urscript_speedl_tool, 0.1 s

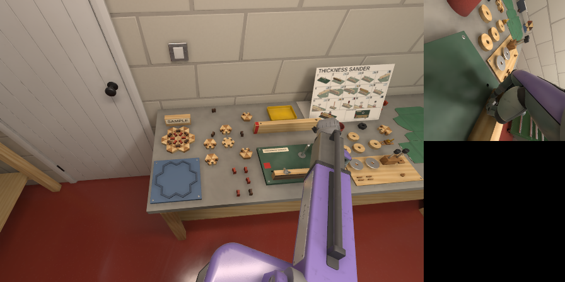R 547 785 448, -10 91 -41, 99 13 4, 0, tips 15 34 121, 16 62 122, 6 33 80, -8 30 73, -16 31 63. Base. Camera 831, 0 80 60, 100 0 0

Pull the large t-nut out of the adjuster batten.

speedl(in_tool([-0.002, 0.009, -0.008, 1.21, -0.07, -0.52]), a=5)
rq_move(254)
set_thumb([0.001, 0.009, -0.003])
set_index([0.000, 0.000, 0.000])
set_middle([0.000, -0.006, -0.014])
set_ring([0.001, -0.006, -0.020])
set_little([-0.002, -0.001, -0.014])
set_base([0.000, 0.000, 0.00])
